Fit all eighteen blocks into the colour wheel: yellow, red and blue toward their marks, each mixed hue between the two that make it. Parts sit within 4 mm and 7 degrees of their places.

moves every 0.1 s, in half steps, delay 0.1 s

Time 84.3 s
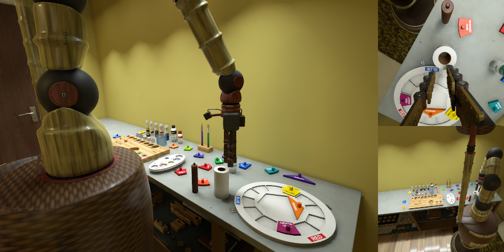C514 R537573411501600499517501599024e476423388

R471502622502402502500
R482502623502402502500
R488504625502404502500
R496508626502404502500
R504514626502404502500
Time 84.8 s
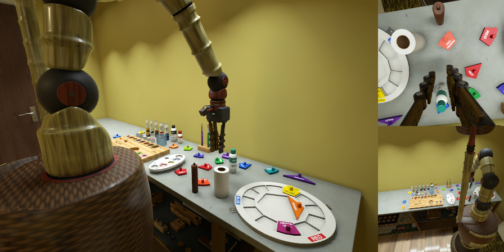C514 R531573446501600499430501572024e474426403

R512532626502402502500
R518560625502402502500
R521584617504408502500
R522596603504418502500
R519586579504436500500
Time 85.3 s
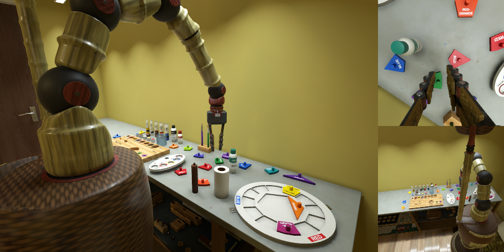C514 R534583475500600498400500504024e482441423

R513568551504456500500
R506540528504476498500
R503518510502490498500
hold
hold
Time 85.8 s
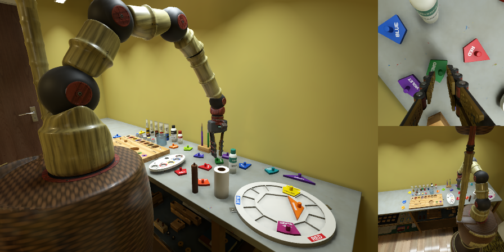C514 R537597488500600499405500469024e487454434

hold
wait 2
R502500496
hold
R502500496
hold
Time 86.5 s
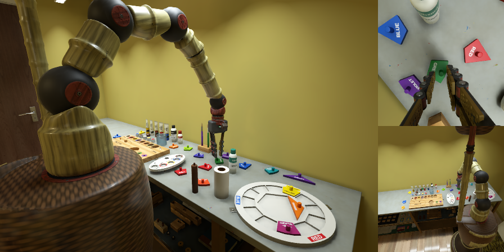C514 R538597488500600499405500469024e487455433

hold
R498514500
R498526502502500500500
R498534500
R500528498502500500476
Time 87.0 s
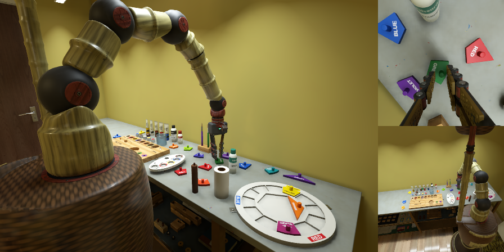C514 R538601489500600500405500469024e487457434

R498518496
R498506496500500500500
R500500498
hold
hold
